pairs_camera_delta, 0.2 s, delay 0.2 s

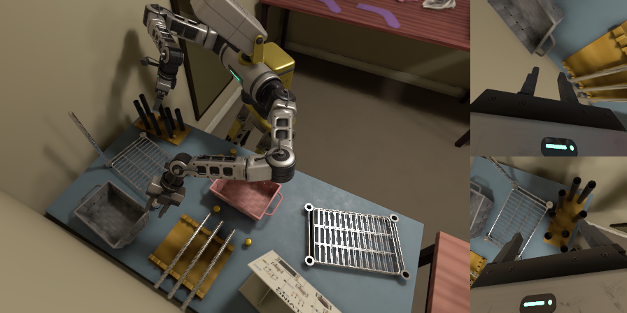R -317 -241 1063, -48 53 70, -8 -82 57, 110. L -267 181 864, -52 74 42, 85 42 32, 38. Base. Camera 986, -2 -57 -82

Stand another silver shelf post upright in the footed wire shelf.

R: position x=+0 y=+0 z=+0 | L: position x=+56 y=+84 z=-14 rotation rx=-18.3 ry=+23.9 rz=+0.8 | base forward=+0 left=+0 turn_left=+0.0
